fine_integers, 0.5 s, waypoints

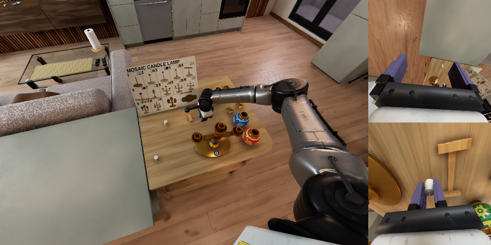R 495 -450 61, 0 0 -100, 91 -41 0, 19. L 420 311 445, 0 0 -100, 93 -36 0, 94. Base. Camera 212 -46 754, 40 -36 -84, -66 -75 0
49454,-44977,6118,26318,17090,-1,1892,42040,31056,44485,25908,17739,13,9400,0,0,0

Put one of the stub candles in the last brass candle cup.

36538,-46485,20234,23053,21413,71,0,42017,31026,44470,25909,17740,8,9400,8,13,-1
